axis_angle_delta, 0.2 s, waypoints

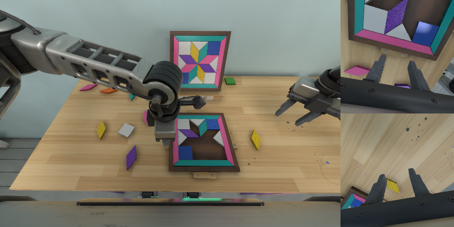R 330 -380 952, 0 0 -100, -63 -78 0, 47. L 285 13 920, 0 1 -100, -100 -2 0, 47. Base. Head 0 55. Camera 112 0 1280, 57 0 -82, 0 -100 0

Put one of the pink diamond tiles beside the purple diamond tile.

right position: 0.0 0.0 0.0
left position: 3.8 5.5 0.0; rotation: -0.03 0.21 0.98 1.4
base: 0.0 0.0 0.0
